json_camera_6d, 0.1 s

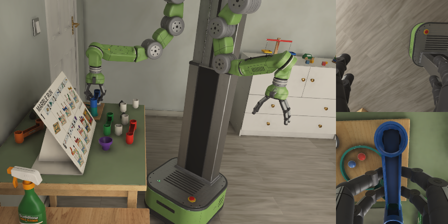R -384 -68 1557, -10 91 41, 99 6 11, 18, tips 18 -16 145, 18 18 146, -18 18 145, -18 -16 145. L 471 17 1347, -9 91 41, -79 -32 52, 126, tips 18 74 147, 18 -74 147, -18 -74 147, -18 74 147. Base. Camera 688, 9 -91 -41
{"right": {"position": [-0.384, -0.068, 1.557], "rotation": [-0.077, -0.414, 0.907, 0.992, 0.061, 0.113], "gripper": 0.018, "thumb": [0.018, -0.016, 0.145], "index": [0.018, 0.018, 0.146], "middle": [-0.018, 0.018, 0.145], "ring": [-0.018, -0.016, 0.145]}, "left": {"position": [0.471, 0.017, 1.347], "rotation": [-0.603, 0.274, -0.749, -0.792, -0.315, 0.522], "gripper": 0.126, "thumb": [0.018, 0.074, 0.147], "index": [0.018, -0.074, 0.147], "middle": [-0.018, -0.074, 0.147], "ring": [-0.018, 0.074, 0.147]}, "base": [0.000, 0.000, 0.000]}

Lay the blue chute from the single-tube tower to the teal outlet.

{"right": {"position": [-0.382, -0.067, 1.559], "rotation": [-0.077, -0.418, 0.905, 0.993, 0.050, 0.108], "gripper": 0.001, "thumb": [0.018, -0.017, 0.145], "index": [0.018, 0.017, 0.146], "middle": [-0.018, 0.017, 0.145], "ring": [-0.018, -0.015, 0.145]}, "left": {"position": [0.468, 0.016, 1.346], "rotation": [-0.603, 0.277, -0.748, -0.793, -0.313, 0.523], "gripper": 0.126, "thumb": [0.018, 0.074, 0.147], "index": [0.018, -0.074, 0.147], "middle": [-0.018, -0.074, 0.147], "ring": [-0.018, 0.074, 0.147]}, "base": [0.000, 0.000, 0.000]}
